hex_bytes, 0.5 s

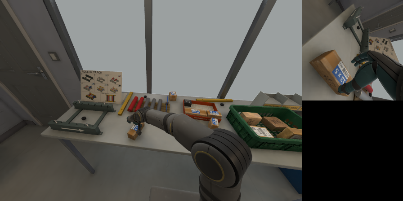R -101 512 435, 15 93 32, -90 0 43, 68, tips 12 -1 105, 18 80 105, 3 80 105. Base. Camera 1443, 0 60 80, 100 0 0

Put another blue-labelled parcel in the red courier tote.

83C7FC89580080080039C7FF83280C8017CC80D7FF7F1800800800800
